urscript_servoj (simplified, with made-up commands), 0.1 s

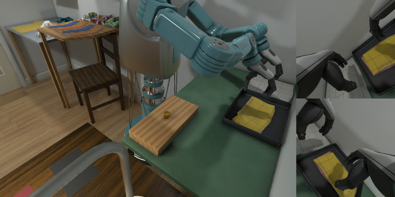R joints 78 38 -89 109 35 -80 85, 526 -146 115, 0 0 -100, 99 -13 0, 62, tips 15 9 124, 21 85 125, 4 85 125. L joints 54 4 -48 83 15 -81 36, 580 4 114, -1 0 -100, -98 21 1, 62, tips 15 -8 124, 21 -85 125, 4 -85 125. Torso joints 291. Base. Camera 308 -907 552, -29 75 -60, 94 35 -1
right: servoj([1.3663, 0.6586, -1.5509, 1.9111, 0.6073, -1.3965, 1.4846])
right: rq_move(91)
right: set_thumb([0.015, 0.009, 0.124])
right: set_index([0.021, 0.085, 0.125])
right: set_middle([0.004, 0.085, 0.125])
left: servoj([0.9358, 0.0658, -0.8338, 1.4479, 0.2583, -1.4193, 0.6305])
left: rq_move(91)
left: set_thumb([0.015, -0.008, 0.124])
left: set_index([0.021, -0.085, 0.125])
left: set_middle([0.004, -0.085, 0.125])
set_torso([0.291])
set_base([0.000, 0.000, 0.0000])

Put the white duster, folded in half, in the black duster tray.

right: servoj([1.3823, 0.5634, -1.5606, 1.8190, 0.6113, -1.3824, 1.4794])
right: rq_move(90)
right: set_thumb([0.015, 0.008, 0.124])
right: set_middle([0.004, 0.086, 0.125])
left: servoj([0.9439, 0.1168, -0.8039, 1.4335, 0.2911, -1.3841, 0.5889])
left: rq_move(90)
left: set_index([0.021, -0.086, 0.125])
left: set_middle([0.004, -0.086, 0.125])
